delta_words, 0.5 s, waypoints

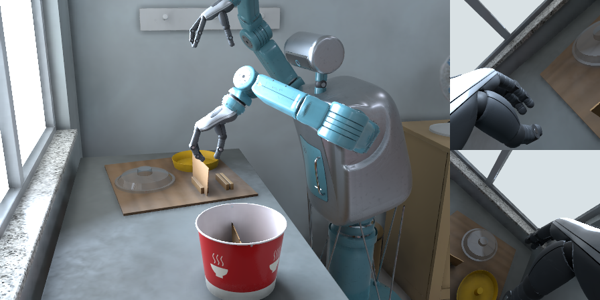R -37 146 1544, 0 100 0, -98 0 -20, 96, tips 15 -12 123, 21 106 124, 4 106 125. L -43 410 1228, -2 100 -1, 95 2 30, 27, tips 15 -25 124, 24 -68 125, 6 -68 125. Base. Camera 574, 0 31 95, 100 0 0

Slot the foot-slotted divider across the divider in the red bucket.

R up 1 tipaway 0 L left 32 down 20 away 153 tipaway 1 ccw 2 tipright 1 close 1t500500500i500500500m500500500 B500500500
